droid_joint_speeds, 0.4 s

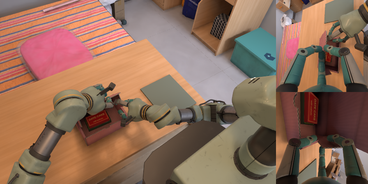R joints 31 17 -61 123 23 -102 121, 510 1 109, 82 22 -53, 56 -49 67, 33, tips 0 -24 146, 21 12 147, -21 12 147. L joints 60 42 -51 122 96 -85 115, 500 75 244, 36 -61 -71, -91 -40 -12, 4, tips 0 14 146, 7 -4 144, -7 -6 144. Torso joints 357. Base. Camera 28 287 943, 48 -37 -80, -59 -80 2

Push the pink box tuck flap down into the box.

[-0.06, 0.15, 0.02, 0.33, 0.23, -0.07, 0.04, 0.77, 0.000, 0.000, 0.000, 0.000, 0.000, 0.000, 0.000, 0.000, 0.000, -0.07, 0.03, 0.01, 0.09, -0.06, 0.03, -0.05, 1.00, 0.000, 0.000, 0.000, 0.000, 0.000, 0.000, 0.000, 0.000, 0.000, 0.000, 0.000, 0.000, 0.000]
